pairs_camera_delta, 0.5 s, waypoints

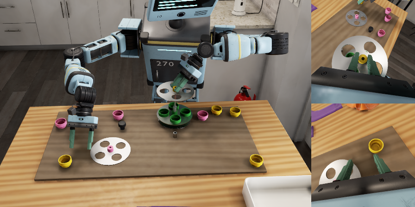R -302 171 1249, -7 99 -10, -99 -6 11, 62. L 88 -72 1381, -60 77 21, -41 -52 75, 25. Base. Camera 920, -1 -82 -57

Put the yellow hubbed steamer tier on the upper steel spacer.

R: position x=-56 y=+28 z=-37 rotation rx=-0.5 ry=+8.0 rz=+5.9 | L: position x=+0 y=-1 z=-1 rotation rx=-0.1 ry=+0.0 rz=+0.0 grip=-25 | base forward=+0 left=+0 turn_left=+0.0
